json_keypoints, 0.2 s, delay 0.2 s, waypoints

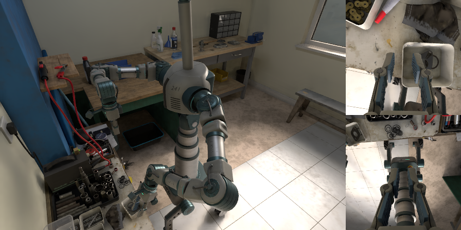R 409 -2 326, -1 0 -100, 0 -100 0, 14. L 427 261 50, 50 5 -86, 24 -97 9, 30. Base. Camera 512 778 924, -38 -73 -57, -88 47 -1
{"right": {"points": [409.9, -1.7, 445.7, 408.8, 14.9, 325.7, 408.8, -19.1, 325.8]}, "left": {"points": [366.8, 255.3, 153.4, 432.9, 237.0, 51.8, 420.7, 285.4, 47.5]}, "base": [0.0, 0.0, 0.000]}

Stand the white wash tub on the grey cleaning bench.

{"right": {"points": [407.9, -1.4, 445.8, 408.1, 15.2, 325.7, 408.1, -18.8, 325.9]}, "left": {"points": [366.1, 254.9, 137.3, 433.2, 236.8, 36.3, 421.1, 285.3, 32.1]}}
